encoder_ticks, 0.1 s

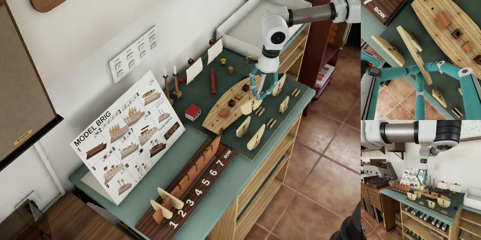R joints 78 85 -84 108 -90 78 -65, 423 -395 993, 8 10 -99, -4 -99 -10, 3, tips 0 -7 198, 11 6 200, -5 1 198. Torso joints 439. Base. Camera 291 669 2112, 26 -59 -76, -94 -34 -6
2931,3017,1097,3273,1026,2937,1304,3,0,-7,198,11,6,200,-5,1,198,439,0,0,2048

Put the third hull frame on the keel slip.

3004,2935,1071,3317,1003,2971,1563,4,0,4,194,-9,-7,191,10,-2,193,440,0,0,2048
